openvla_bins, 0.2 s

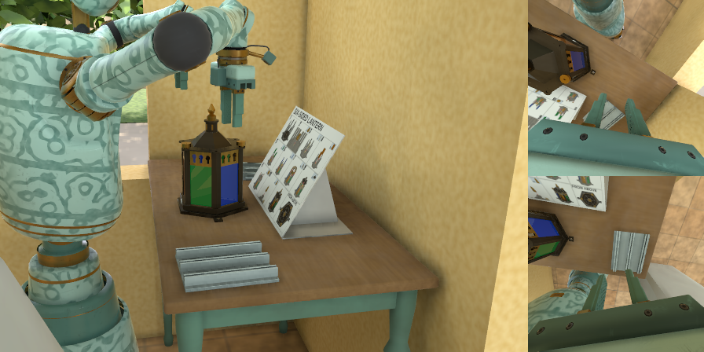R -71 -123 1193, -3 96 29, 57 25 -78, 34. L -258 -284 1699, -2 96 29, -49 -26 83, 34. Base. Camera 1336, 2 -96 -29

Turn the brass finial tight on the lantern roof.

done
